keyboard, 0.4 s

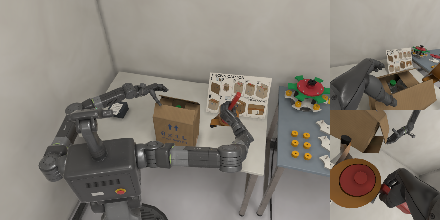R 281 1081 1021, 33 -2 95, -93 -21 31, 16, tips 15 29 124, 20 61 125, 4 60 125, -12 58 121, -28 58 109. L -93 1099 1143, 69 71 -17, -36 13 -92, 96, tips 15 9 124, 21 -103 125, 4 -104 126, -12 -104 122, -28 -103 103. Base. Camera 2228, -5 73 68, 100 7 0

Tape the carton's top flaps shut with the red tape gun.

R> x15 thumb 2 0 0 L> d1 f27 w1 x14 thumb 0 -8 1 index 0 8 1 middle 0 11 0 ring 0 11 0 little 0 7 4
